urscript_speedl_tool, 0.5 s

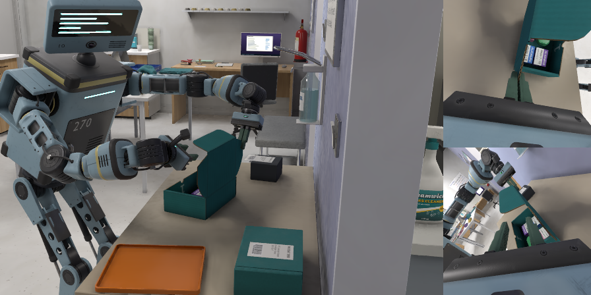R -96 431 1435, 45 25 86, 70 49 -52, 36. L 78 485 1713, -24 85 -46, -90 -1 44, 2. Base. Camera 672, 0 28 96, 100 -1 0

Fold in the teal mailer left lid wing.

speedl(in_tool([0.021, 0.004, -0.027, -0.38, -0.20, -1.48]), a=5) # right
rq_move(172) # right
speedl(in_tool([0.000, 0.000, 0.000, 0.00, 0.00, 0.00]), a=5) # left
rq_move(255) # left
set_base([0.000, 0.000, 0.000])
